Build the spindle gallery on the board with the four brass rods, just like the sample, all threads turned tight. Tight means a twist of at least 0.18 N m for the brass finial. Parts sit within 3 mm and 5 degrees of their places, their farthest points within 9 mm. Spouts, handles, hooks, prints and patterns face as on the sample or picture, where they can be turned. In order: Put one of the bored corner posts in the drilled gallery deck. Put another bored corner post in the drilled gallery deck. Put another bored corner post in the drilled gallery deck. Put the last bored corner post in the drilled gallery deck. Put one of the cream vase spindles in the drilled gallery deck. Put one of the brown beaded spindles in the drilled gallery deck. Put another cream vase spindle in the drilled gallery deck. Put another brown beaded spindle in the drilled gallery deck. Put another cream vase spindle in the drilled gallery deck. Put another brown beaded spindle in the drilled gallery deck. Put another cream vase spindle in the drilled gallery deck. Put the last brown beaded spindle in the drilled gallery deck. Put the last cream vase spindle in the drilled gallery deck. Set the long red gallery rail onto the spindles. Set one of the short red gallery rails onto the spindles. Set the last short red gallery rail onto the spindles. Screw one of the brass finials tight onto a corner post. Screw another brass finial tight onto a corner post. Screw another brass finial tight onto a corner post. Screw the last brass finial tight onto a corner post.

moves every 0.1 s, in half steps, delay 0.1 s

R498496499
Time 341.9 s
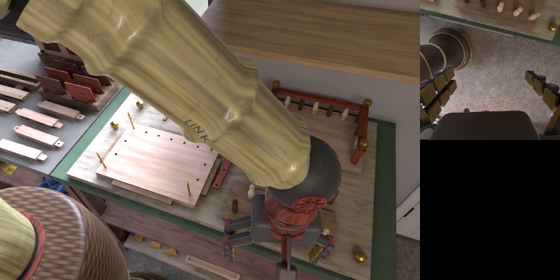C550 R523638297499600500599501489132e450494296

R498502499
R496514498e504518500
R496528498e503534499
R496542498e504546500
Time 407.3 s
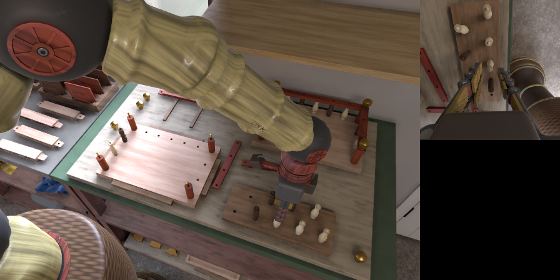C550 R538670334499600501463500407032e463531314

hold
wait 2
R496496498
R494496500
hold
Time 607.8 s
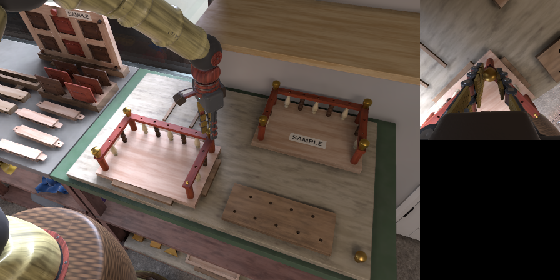C550 R494669400500600500535500406024e441529344

R496494498502612501500
R496494498502612501500
R496494498502612501500
R496494498502612501500
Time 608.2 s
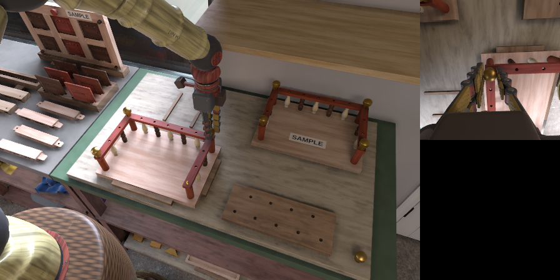C550 R494669400500600499464500407024e441529344

R496494498502612501500
R496494500502612501500
R496494500502612501500
R497494501502612501511
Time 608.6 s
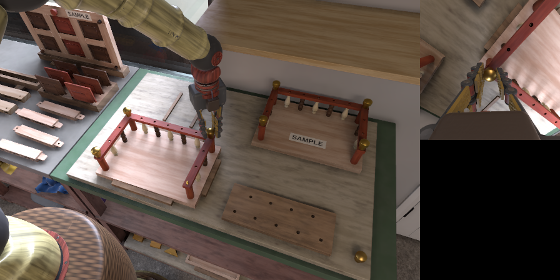C550 R494669400500600499403500474024e441529344

R498494499502612501500
R498494499500604500500
R498494499500566500500
R498496499503524499500
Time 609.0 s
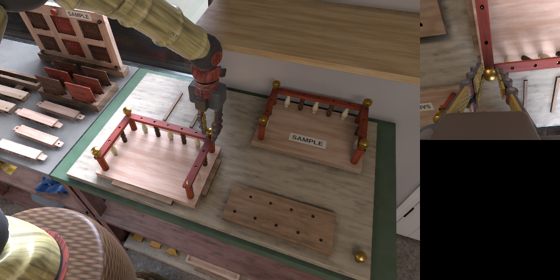C550 R494669400500600499413500549030e441529344

hold
R497496497500500500500
hold
hold
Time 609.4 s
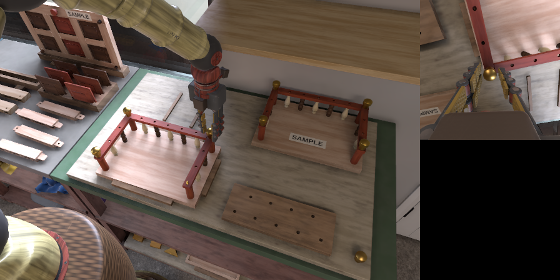C550 R494669400500600500415500553035e441528343

hold
R498498499500454500500
R498496499500408500500
R499496497500390500500
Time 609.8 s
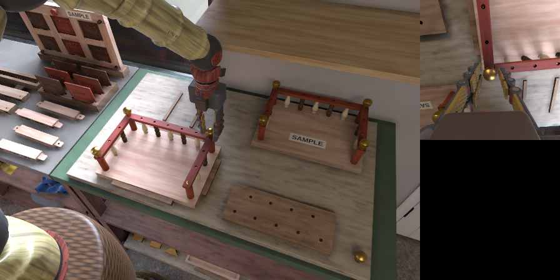C550 R494669400500600500405500532035e441529344

R497496497501388498500
R497496497501388498500
R496496498500388500500
R498496499500388500500
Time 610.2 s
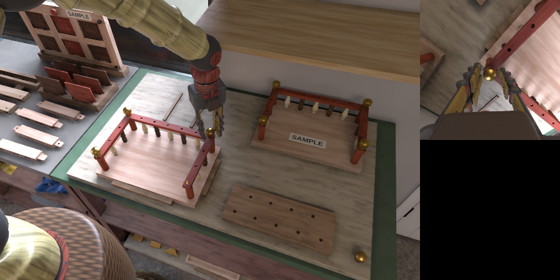C550 R494669400500600500408500461035e441528343

R498498499500388500500
R499496497500388500500
R499496497500388500500
R499496497501388498500
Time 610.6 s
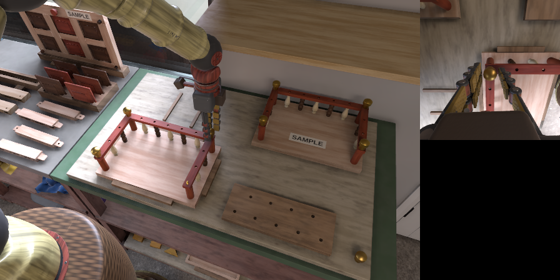C550 R494669400500600500467500405035e441529344

R496496498501388498500
R496496498500388500500
R498496499498388499500
R499498497498388499500
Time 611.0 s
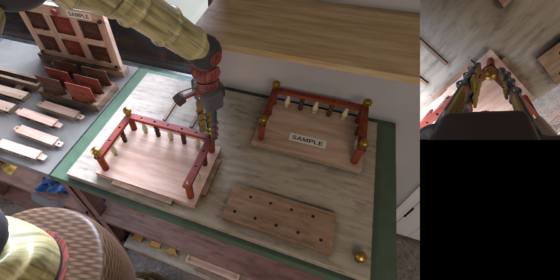C550 R494669400500600500557500418035e441528343

R499496497500390500500
R499496497500390500500
R498496499501388498500
R496496498501388498500
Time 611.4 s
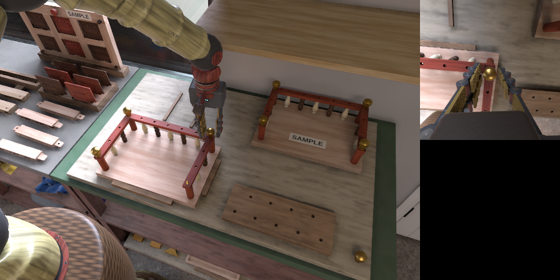C550 R494669400500600500599500487035e441529344

R496496498500388500500
R496496498500388500500
R499498497500388500500
R499496497500388500500
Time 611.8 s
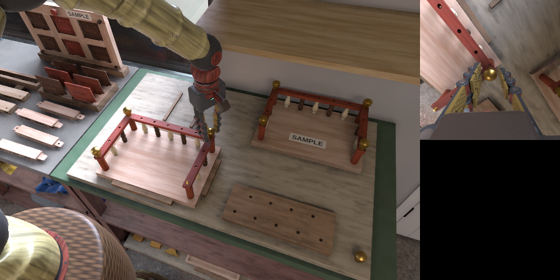C550 R494669400500600500576500565035e441528344

R499496497501388498500
R498496499501388498500
R496496498500396500479
R496496498500434500500
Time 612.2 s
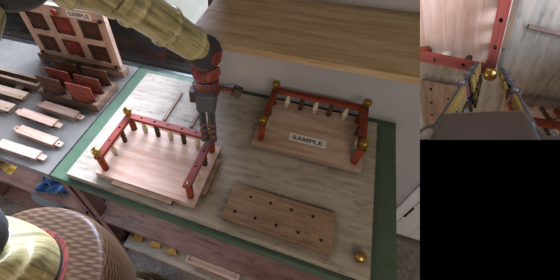C550 R494669400500600500503500600035e441528343

R499498497500474500500
R499496497500494500500
hold
hold
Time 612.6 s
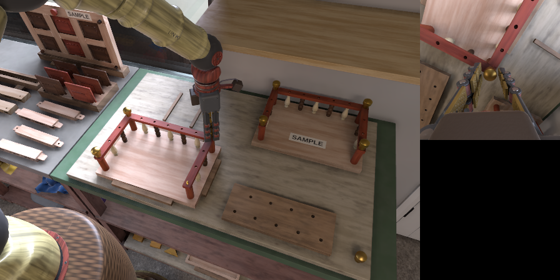C550 R494669400500600500482500598032e441529344

R496498498
hold
hold
R496498498500544500500
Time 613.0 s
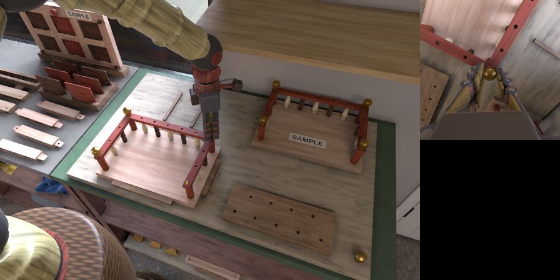C550 R494669400500600500483500598025e441529344

R496498498500590500500
R496498498500608500500
R496498498500608500500
R496498498500608500500
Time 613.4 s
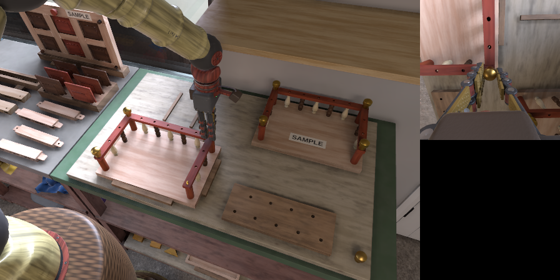C550 R494669400500600500544500590024e441529344

R496496498500608500500
R496496498500608500500
R496496498502608501500
R496496498502608501500
